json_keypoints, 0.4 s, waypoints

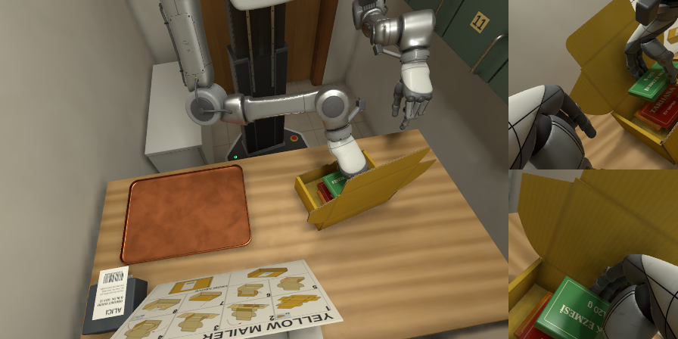R 545 48 116, 1 10 -100, 100 4 2, 70, tips 12 11 134, 25 96 136, 7 97 135, -11 98 131. L 452 242 186, 19 -6 -98, -94 28 -20, 27, tips 14 -21 134, 16 -81 136, 6 -46 80, -11 -44 71. Base. Camera 807 -281 751, -52 11 -85, 32 94 -7
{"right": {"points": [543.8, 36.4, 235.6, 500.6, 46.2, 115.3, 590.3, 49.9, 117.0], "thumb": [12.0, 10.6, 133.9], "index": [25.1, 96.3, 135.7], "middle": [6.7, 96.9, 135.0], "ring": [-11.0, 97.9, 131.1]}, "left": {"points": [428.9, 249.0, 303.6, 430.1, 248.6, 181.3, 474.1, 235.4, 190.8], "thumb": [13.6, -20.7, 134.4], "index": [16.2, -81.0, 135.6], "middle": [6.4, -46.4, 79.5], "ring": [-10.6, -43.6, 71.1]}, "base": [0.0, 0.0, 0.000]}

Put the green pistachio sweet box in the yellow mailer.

{"right": {"points": [546.3, 40.0, 191.9, 510.7, 50.1, 71.8, 585.4, 53.3, 73.2], "thumb": [14.0, 30.6, 131.9], "index": [23.9, 87.0, 135.9], "middle": [6.4, 89.0, 134.3], "ring": [-10.6, 96.0, 131.1]}, "left": {"points": [428.9, 248.8, 303.6, 430.1, 248.5, 181.4, 474.1, 235.4, 190.8], "thumb": [13.7, -20.7, 134.4], "index": [16.1, -80.8, 135.6], "middle": [6.3, -46.6, 79.8], "ring": [-10.6, -43.9, 70.7]}, "base": [0.0, -0.2, 0.000]}
